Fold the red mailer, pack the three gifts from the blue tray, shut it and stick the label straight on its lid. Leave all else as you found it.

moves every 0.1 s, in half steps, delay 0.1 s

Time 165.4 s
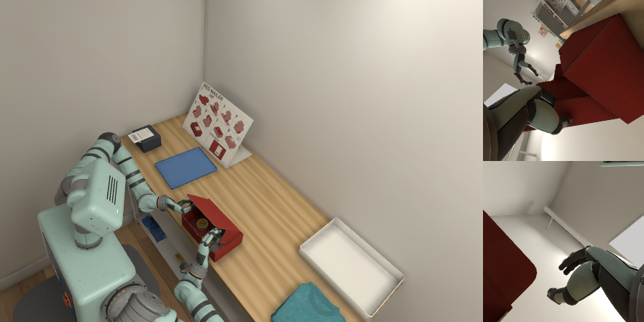C545 R505743399564499576490401508037t513515604i518564605m503564605e523754300 L480770454586488549453516587000t512464602i516455604m501453605e388727488

R456484541501524526500 L500500500514500484500
R449484554489514529500e434576603 L500500500509500489500
R444484564479506532500e433556613 L498498498
R443486570473500533500e422544619 L498498498502500498500
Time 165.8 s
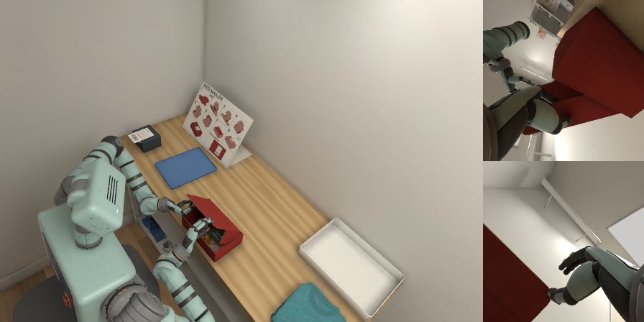C545 R496741409574517565513401511037t513515604i518564605m503564605e509777320 L480770454584475548454513588000t512464602i516456604m501453605e390731487

R443488572471498533500e414532620
R448492564473498529500e429512606
R459496550478498522500e444498580
R475496531487498513500 Lt505477487m503513492
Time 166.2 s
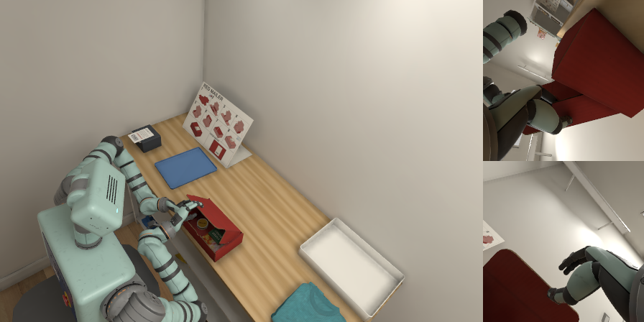C545 R484741423567546558535411530037t513515604i518564605m503564605e491784345 L480770454584475548454512588000t512464602i516456604m501453605e390731487

R487496513495498507500
hold
hold
hold
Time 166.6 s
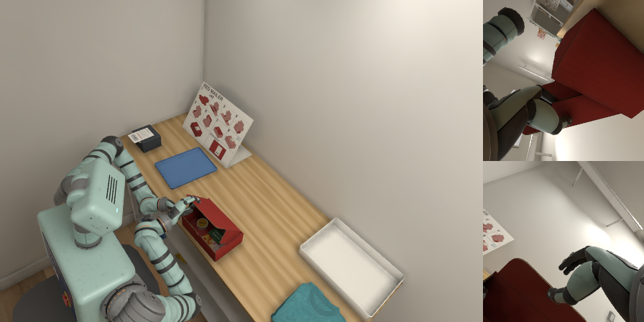C545 R482741427564552556539415534037t513515604i518564605m503564605e485784351 L480770454584475548454512588000t512464602i516456604m501453605e390731487

hold
R502502500t500505500i500495500m500496500
R506510501
R513516505502498498500m500496500
R515522509502496498500t500503500m500499500
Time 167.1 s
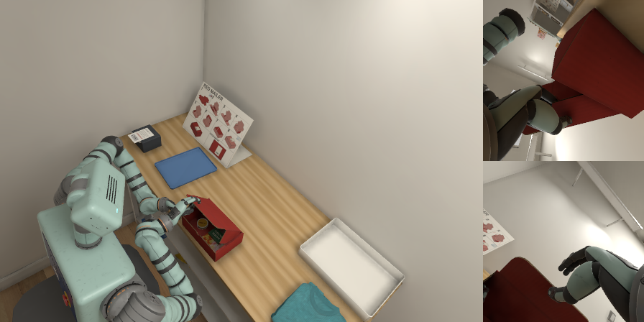C545 R482742427564552556539415534031t513518604i518560605m504561605e486783351 L480770454584475548454512588000t512464602i516456604m501453605e390731487

R515520509t501511498i500493498m500497499
R511516505502498500500t500500501i500499500m500500501 Lt504477488m503514491
R504508502t500506499i500495499m500497500
Rt499495501i500504501m500500501
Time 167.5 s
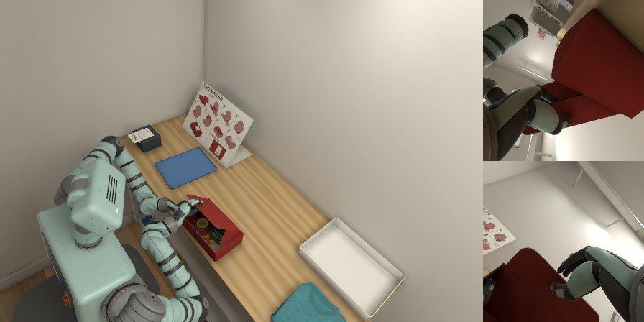C545 R485747430564550558537414534020t513525603i518555604m504559605e492782348 L480770454584475548454512588000t512464602i516456604m502453605e390731487

Ri500503501
Li500514493m497512492
hold
hold
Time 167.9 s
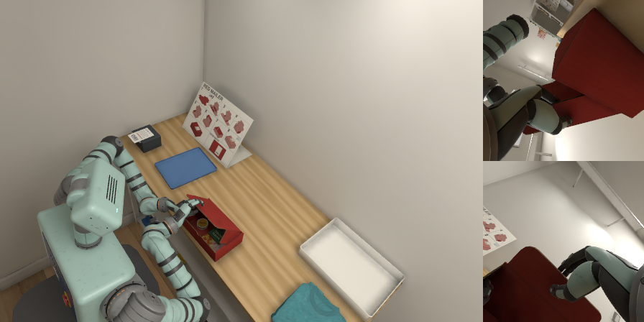C545 R485747430564550558537414534025t512521604i518558605m504559605e493782347 L480770454584475548454512588000t512465603i517456604m508454604e390731487

Rt500505500i500494500m500494500 Lt505476487i498513493
hold
Ri500494500m500494500
Rt500504500i500494499m500494499
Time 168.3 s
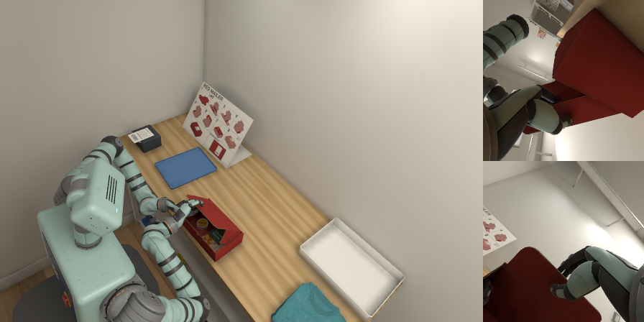C545 R485747430564550558537414534019t512523604i518555606m504555606e493782348 L480770454584475548454512588000t513465603i520457604m508454604e390731487

Rt500503500i500494500m500494500
Rt500504500i500494500m500495500
Rt500504500i500495500m500495500 Lt505475486
Rt500504500i500494500m500494500
